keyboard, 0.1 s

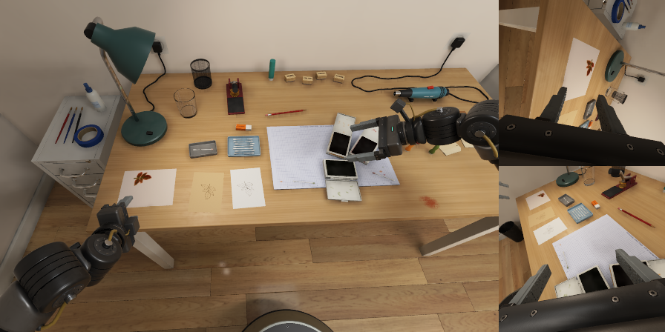R 315 569 455, -75 61 24, 30 0 95, 110. L -315 635 268, -12 63 77, -10 -77 63, 50. Camera 1489, 1 84 55, 100 -1 0

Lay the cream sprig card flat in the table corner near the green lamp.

L> a1
